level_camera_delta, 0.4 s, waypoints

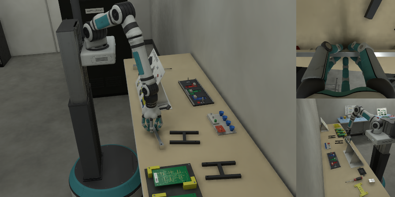R -22 951 1322, 0 100 0, -64 0 -77, 30, tips 0 -26 148, 23 -8 148, 12 19 148, -12 16 147, -22 -5 148. Base. Camera 977, -2 50 87, 100 5 0

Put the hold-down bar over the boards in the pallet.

R500500500500500500472t500516493i481507490m493486491r509488492l516502491 B500500500
